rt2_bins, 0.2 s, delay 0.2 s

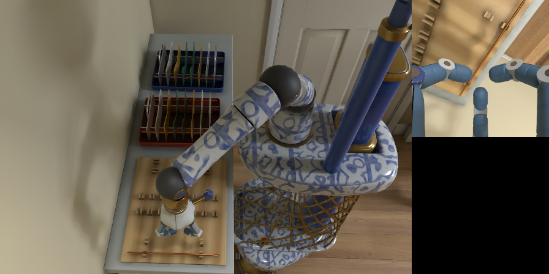R 398 395 152, -1 -1 -100, -1 100 -1, 23, tips 0 -19 133, 17 10 132, -17 10 133. Base. Camera 295 820 1143, 4 -60 -80, -100 -4 -2

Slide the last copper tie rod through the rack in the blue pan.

0 129 131 101 128 128 128 213 128 128 128 128 128 128 128 128 128 128 128 128
